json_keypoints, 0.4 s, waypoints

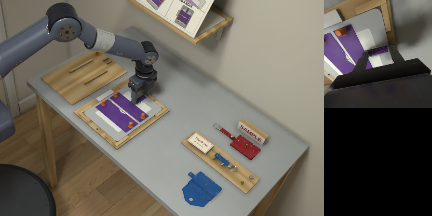R 606 -274 20, -2 0 -100, 100 0 -2, 63. Base. Camera -298 -1020 1212, 56 40 -73, 67 -73 13
{"arm": {"points": [608.1, -273.9, 139.7, 564.6, -274.0, 20.5, 647.3, -274.2, 19.0]}, "base": [0.0, 0.0, 0.000]}

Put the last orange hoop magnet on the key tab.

{"arm": {"points": [607.5, -273.8, 145.6, 560.7, -273.9, 26.3, 650.5, -274.1, 24.9]}, "base": [0.0, -0.3, 0.000]}
